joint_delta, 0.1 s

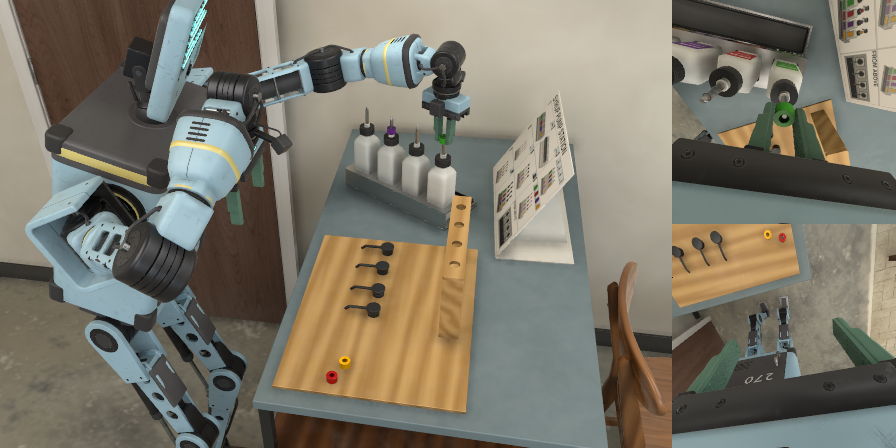R joints 133 41 -68 113 128 -115 85, 317 -182 433, 0 0 -100, 0 -100 0, 110. L joints 114 37 -86 48 -91 101 -110, 615 405 253, 1 0 -100, 86 -51 1, 23. Torso joints 481. Base. Camera 741 -1183 1172, -20 77 -60, 97 23 -4

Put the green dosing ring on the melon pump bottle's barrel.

R501500501501501499501500 L477509499517498479507495 B500500500
